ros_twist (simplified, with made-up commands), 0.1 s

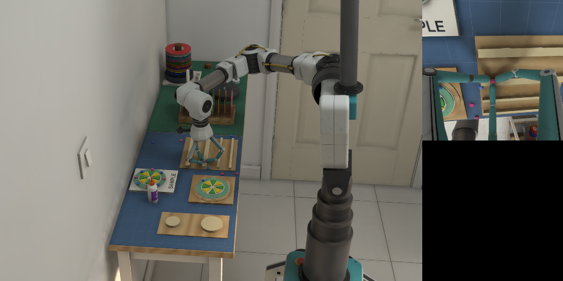R 495 -125 753, -3 -7 -100, -41 -91 8, 13, tips 0 -13 167, 11 6 168, -11 7 168. Base. Camera 109 1666 2099, 16 -81 -56, -98 -20 0

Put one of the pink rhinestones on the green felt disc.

twist: {linear: {x: 0.000, y: 0.000, z: 0.000}, angular: {x: 0.00, y: 0.00, z: 0.00}}
gripper: {position: 0.000}
thumb: {thumb_x: 0.000, thumb_y: 0.013, thumb_z: -0.016}
index: {index_x: -0.027, index_y: -0.015, index_z: -0.018}
middle: {middle_x: 0.052, middle_y: -0.020, middle_z: -0.019}
cmd_vel: {linear: {x: 0.000, y: 0.000}, angular: {z: 0.00}}
